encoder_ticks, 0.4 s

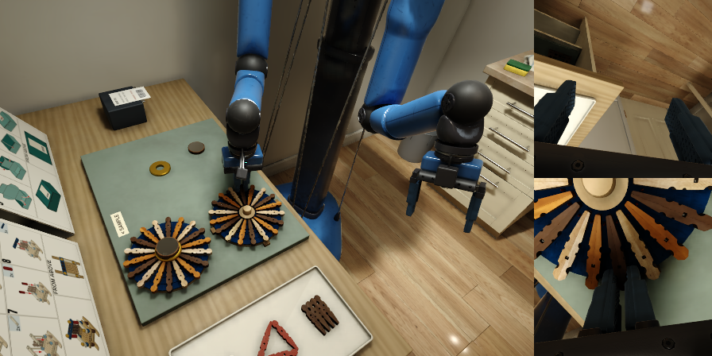R joints -36 9 97 0 -106 165, 411 22 45, 0 0 -100, 77 -64 0, 11. L joints 45 -4 140 0 -112 -45, 325 461 201, 29 29 -91, -4 96 29, 94. Torso joints 723. Base. Camera 873 402 693, -59 -38 -72, -61 79 8
1641,2149,3156,2047,837,3928,11,2559,1997,3646,2047,774,1535,94,723,0,0,2048

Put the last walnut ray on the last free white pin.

1639,2148,3154,2047,841,3930,26,2559,1997,3646,2047,773,1535,94,723,0,0,2048
